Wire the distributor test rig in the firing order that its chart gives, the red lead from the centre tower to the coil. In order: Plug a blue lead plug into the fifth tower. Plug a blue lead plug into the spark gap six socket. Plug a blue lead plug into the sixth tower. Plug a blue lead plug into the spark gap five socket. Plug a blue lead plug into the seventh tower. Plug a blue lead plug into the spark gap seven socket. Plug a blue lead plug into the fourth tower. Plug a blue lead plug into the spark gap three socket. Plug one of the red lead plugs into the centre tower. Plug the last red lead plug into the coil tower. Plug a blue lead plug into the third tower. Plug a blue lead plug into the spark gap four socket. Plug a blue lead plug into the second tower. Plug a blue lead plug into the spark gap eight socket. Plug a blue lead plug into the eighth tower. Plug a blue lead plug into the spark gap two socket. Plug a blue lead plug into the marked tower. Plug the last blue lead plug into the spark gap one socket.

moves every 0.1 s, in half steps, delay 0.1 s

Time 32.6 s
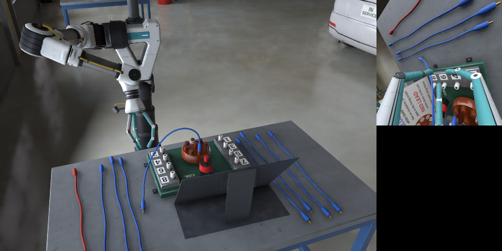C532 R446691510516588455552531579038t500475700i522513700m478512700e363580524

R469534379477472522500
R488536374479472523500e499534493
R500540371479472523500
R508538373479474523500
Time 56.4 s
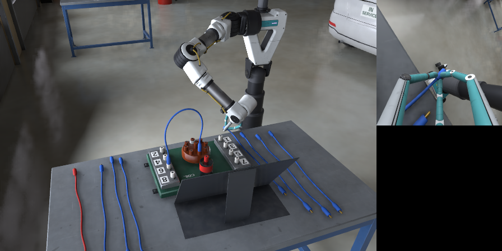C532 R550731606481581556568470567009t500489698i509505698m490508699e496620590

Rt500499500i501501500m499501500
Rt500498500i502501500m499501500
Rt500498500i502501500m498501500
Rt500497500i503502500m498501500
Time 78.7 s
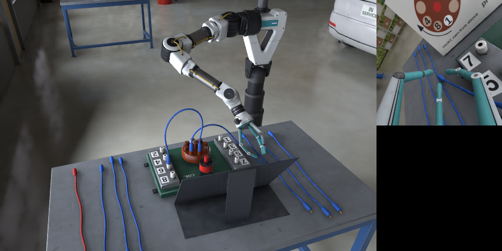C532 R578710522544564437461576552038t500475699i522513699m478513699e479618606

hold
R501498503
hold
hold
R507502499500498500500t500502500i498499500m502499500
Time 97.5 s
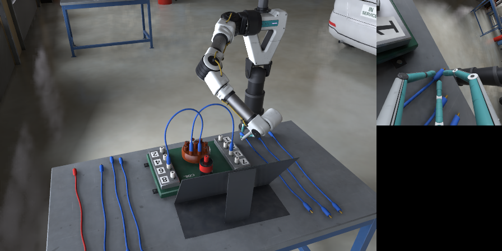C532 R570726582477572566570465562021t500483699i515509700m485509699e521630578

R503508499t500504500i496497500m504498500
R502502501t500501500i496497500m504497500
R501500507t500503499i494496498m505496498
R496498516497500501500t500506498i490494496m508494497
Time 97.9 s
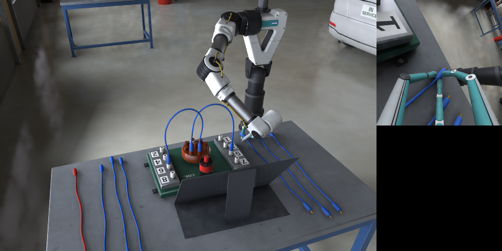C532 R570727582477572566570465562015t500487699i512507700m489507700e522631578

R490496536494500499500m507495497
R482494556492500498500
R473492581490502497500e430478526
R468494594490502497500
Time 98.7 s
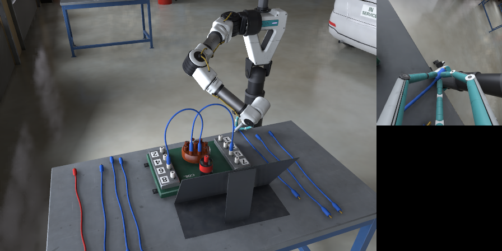C532 R563728602480578559569469565010t500488698i508505698m490507699e506626584

R486514552493500496500t500510497i489494496m513490494
R490512536t500508497i491495496m510492495
R495506522t500503499i497498499m503497499
Rt500499500i501500500m500501500
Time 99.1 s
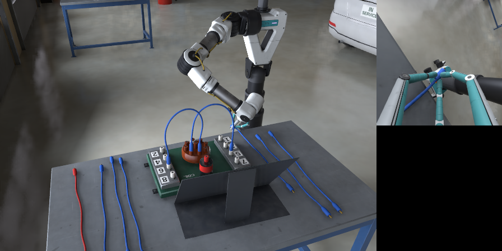C532 R560731610481581556569470566010t500487698i508505698m490507699e500627589

Rt500499500i502501500m499501500
Rt500498500i502501500m498501500
Rt500498500i502502500m498501500
Rt500498500i502501500
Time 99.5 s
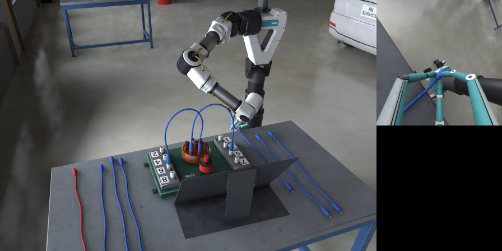C532 R560731611481581556569470566016t500485699i510506698m487509699e500627589

Ri503502500m498500500
Rt500497501i505503501m497501500
R503498504t500493501i508504501m494503500
R502498505
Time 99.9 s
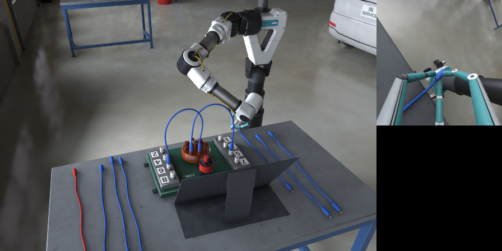C532 R560731611481581556569470566023t500482699i515509699m485510699e500627589

Ri504502500m496501500
R500498504
Rm499500500
hold
hold
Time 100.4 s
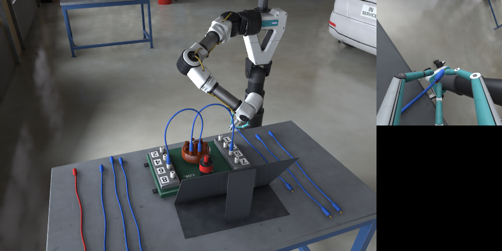C532 R560731611481581556569470566034t500477700i520511699m480512699e499627589

R500506504502502501500t500502499i498499499m503499499
R501512507504500502500t500507498i492496498m509495498
R501512507505500503500t500505500i497498500m504498500
Ri498499501m502499501
Rt500502501i499499501m502499501
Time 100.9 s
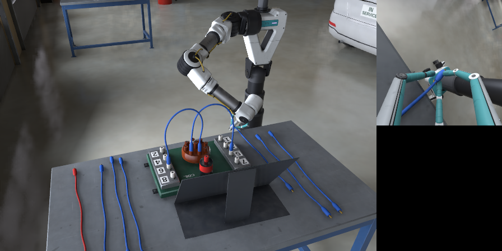C532 R560732612481580557569469565021t500482698i515509698m486508698e500628589

Rt500504501i497498501
Rt500504500i496498500m504498500
Rt500505500i496498500m504498500
Rt500503499i497499499m503498499
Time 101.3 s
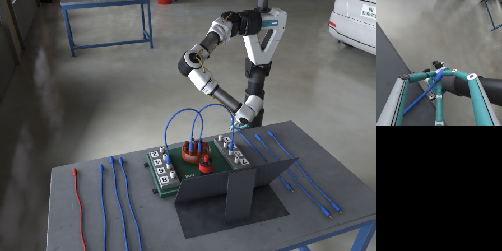C532 R560733612481579558569469565018t500486700i514508700m487508700e501629588

Rt500511496i487492495m513492495
Rt500519492i476486489m524486489
Rt500523490i471483486m529483485
R502486501i473484486m529482485
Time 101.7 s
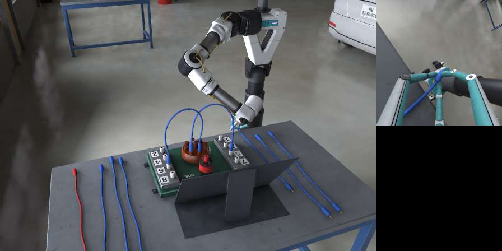C532 R560733612481579558569469565013t500488699i511507699m488508699e501629588

R502474501t500520492
R502454501
R501444503i473485487m528481485
R501454503
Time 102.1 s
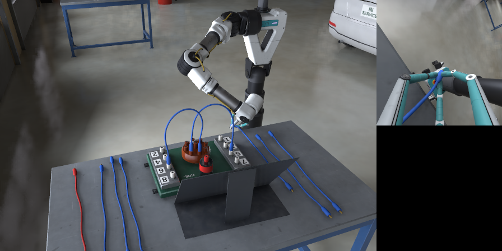C532 R560730612481579558569469565012t500489698i511506699m489508699e500627589

hold
hold
hold
hold
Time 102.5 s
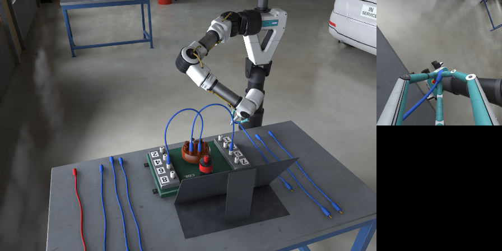C532 R560724612481579558569469565012t500489698i511506699m489508699e498625589

hold
Ri473486487m528480485
hold
hold
hold
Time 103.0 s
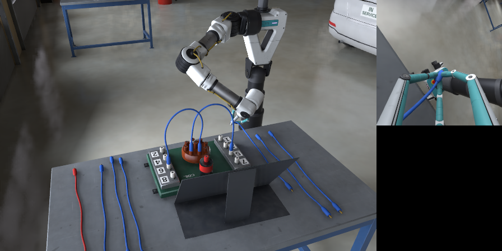C532 R560724612481579558569469565012t500489698i510506699m489508699e498625589

hold
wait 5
Rt500519493i472486487m528480485
hold
hold
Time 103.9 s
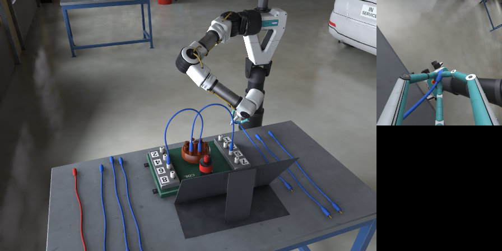C532 R560724612481579558569469565012t500489698i510506699m488508699e498625589

hold
hold
hold
R495482502494500499500
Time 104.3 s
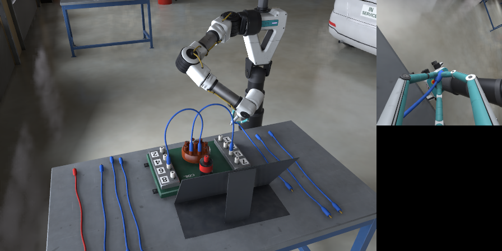C532 R560724612481579558569469565012t500489698i510506699m488507699e498625589

R486464501488500496500
R472432501480502491500e431444545
R461406502473502488500
R450384501467502485500
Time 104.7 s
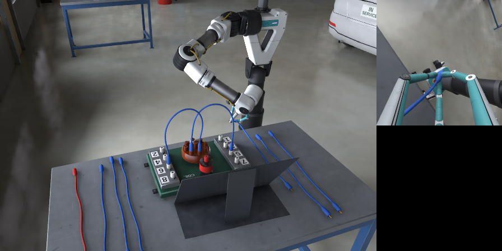C532 R558720611482582554569471566012t500489698i509507699m488507699e493621592

R446374503464500483500
R443368501462500482500t499519493i474486487m529481484
R443368501462500482500
R441370500462502482500
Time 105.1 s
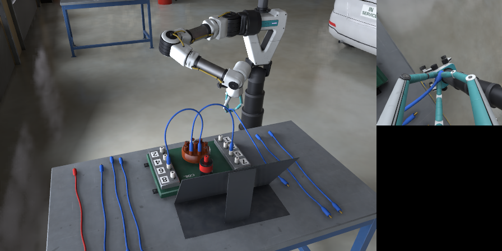C532 R550701610491593536567478571012t500489698i509507699m488507699e475609610

R439372499462502482500
R436378493464500483500
R430386483463500485500
R422404468461500484500t499519493i476486488m530482484e476534682
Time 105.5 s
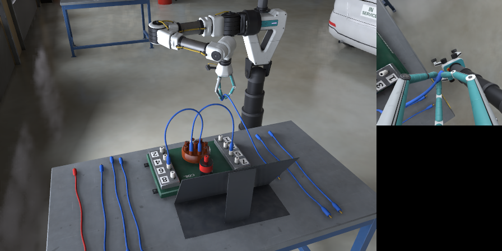C532 R540681607502599515566487574012t500489698i509506698m487506699e461606639

R413424454462502482500
R408452438460502481500
R406482425462502482500
R409508416461502484500t499519493m530482484e514548614
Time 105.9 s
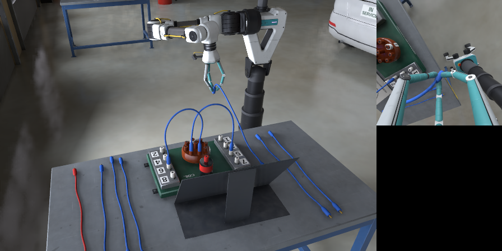C532 R525667597514599491565498576012t500489699i509506698m488507699e458613672

R412528410463502485500t499519493e516546590
R415544408466502487500t499519493
R419550405473500490500t499519493
R424554401482500495500t499519493m530482484
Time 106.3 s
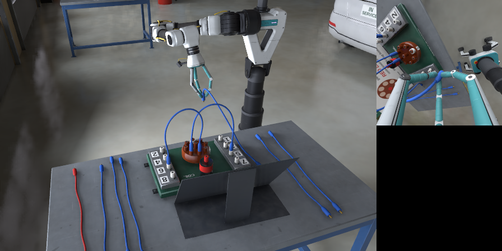C532 R513670583522594474566505575012t500489699i509506698m488507699e460618682

R425552397t499519493e492498451
R430550393496502500500t499519493i476486489e489492431
R436544389t499519493e490486411
R446536383t499519493e493478399
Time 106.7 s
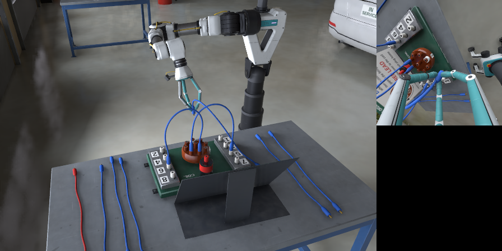C532 R500679566525591467566508575012t500489699i510506698m488507699e459618676

R455526379t499519493m530481484e496472392
R470516378t499519493i476487488m530481483
R484508381t499519493m530480483
R496512401t499519493i475488489m529480484
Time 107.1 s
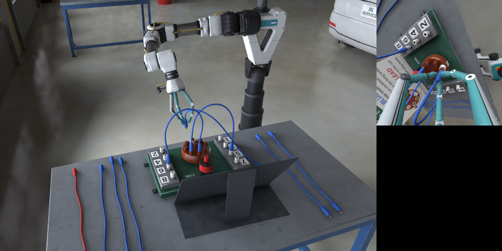C532 R492685546525591467566508574012t500489699i510505699m489507699e458613658

R504518423t499519493
R506522454t499519493i475489489
R507518474t499519493
Rt499519493m527479485
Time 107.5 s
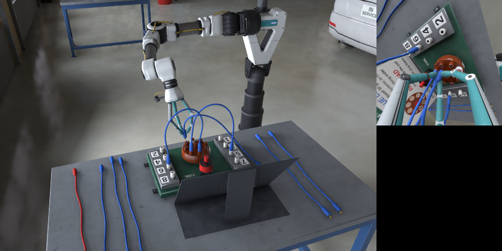C532 R491688531525591467567509574011t500489699i511505699m490508698e460608642

R504504497t499519493i475490489
Rt499519493
Rt499519493
R503496504t499519493m527478484
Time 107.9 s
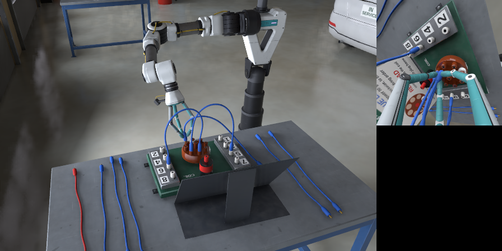C532 R492690530524591467567509574011t500489699i510505699m490508698e461608642

Rt499519493i476491490
Rt499519493i476492490
Rt499520493
R504496505t499520493i477492490
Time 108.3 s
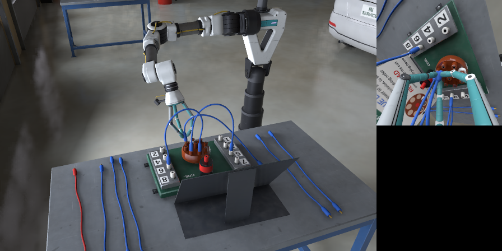C532 R492690530524591466567509574011t500489699i510504698m489508698e461608642

Rt499520493m527477484
Rt499520492
Rt499520492
Rt499520492i478493491
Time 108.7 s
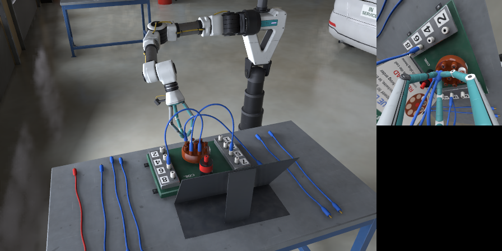C532 R492690530524591466567509574011t500488699i509504698m489507698e461608642

Rt499520492
Rt499520492m527477484
Rt499520492
Rt499520492i478494491
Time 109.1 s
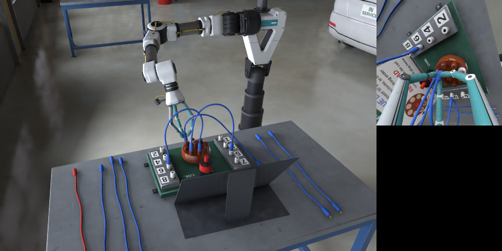C532 R492690530524591466567509574011t500488699i509505698m489507698e461608642

Rt499520493
Rt500522491i475486487m528483487
R505502503503502506500
R506508501506504514500
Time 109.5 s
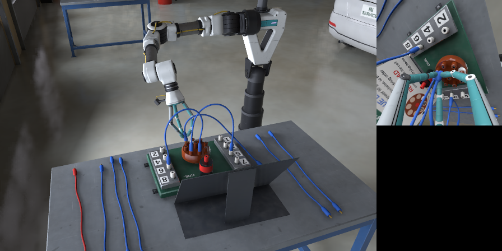C532 R492690530524591466567509574011t500489699i509505698m489507699e461608642

R509514500508506520500
R509514500508506520500t500514495i483491493m519486492
R509514500
R508512502502502508500
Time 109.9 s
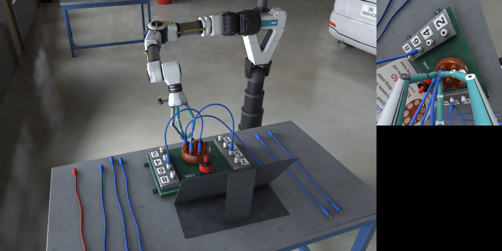C532 R492692530516594469568513573011t500489698i509504698m489509699e462607638

R507510499m519486491
R507508499
R507510499
R504510502
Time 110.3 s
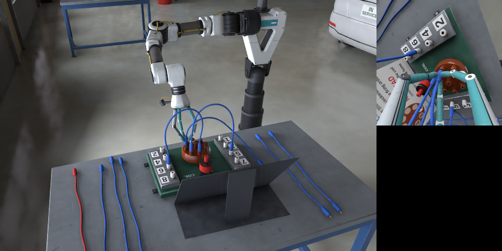C532 R493694530512595470568514572011t500489698i510504698m489509699e462606636

hold
Rt500517494i479489491m522485490
Rt500519493i477488489m525483488
Rt500521491i474486487m528481486
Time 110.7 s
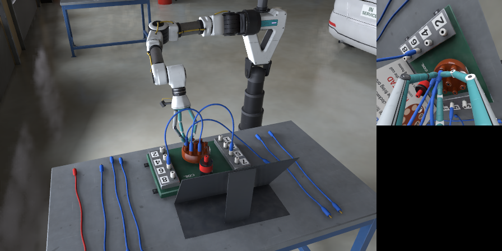C532 R493696529512595470568514572011t500489698i510504698m489509699e462606635

hold
hold
hold
hold
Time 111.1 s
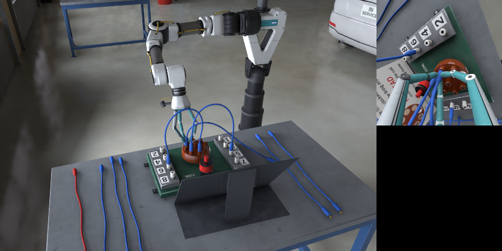C532 R493696529512595470568514572011t500490698i509505698m489509699e462606635

hold
R498500504500500491500t500524490i471484485m532479483
R495498502501500485500t500526489i468482483m534477481
Rt500527488i467482482m535477480
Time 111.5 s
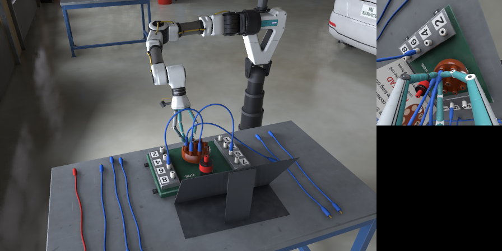C532 R493696529513595470568513572010t500490698i509505698m489509699e462606635

R496498503500500491500m535476480
R501506503
R501512503
R500520504
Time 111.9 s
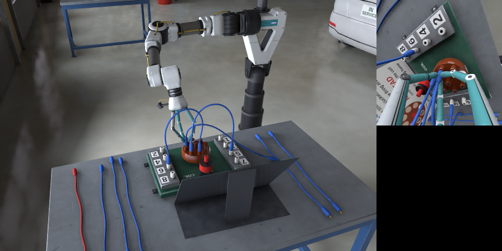C532 R493696530519594471569509572010t500490697i509505698m489510699e462606636

R501524503
R500526504
R501528503
R501528503
